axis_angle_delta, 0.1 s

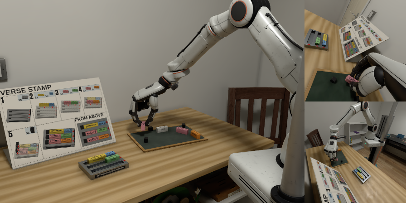R 660 345 75, 4 6 -100, 29 95 7, 13, tips 21 49 176, 34 83 178, 9 83 178, -14 59 80, -31 59 73. Camera -533 620 548, 92 -24 -29, -25 -97 2

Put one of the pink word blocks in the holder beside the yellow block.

position: -1.9 3.6 3.7; rotation: 0.19 -0.30 -0.93 8.0; gripper: 0.0; thumb: 0.1 1.3 -0.4; index: -0.1 -0.7 -0.2; middle: -0.1 -0.6 -0.3; ring: 0.0 0.1 -0.1; little: 0.1 0.0 0.0
